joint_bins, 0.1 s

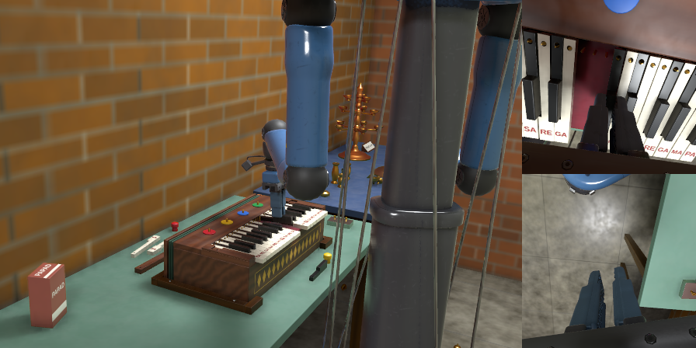R joints -10 -3 114 0 -112 24, 404 -159 186, 0 0 -100, 24 97 0, 15. L joints 8 -16 119 4 -107 -128, 322 237 145, -5 -7 -100, 86 -50 0, 10. Torso joints 785. Base. Camera -1197 371 677, 96 -5 -27, -4 -100 4

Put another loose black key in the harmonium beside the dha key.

128 128 128 128 128 128 40 128 128 128 128 128 128 68 128 128 128 128
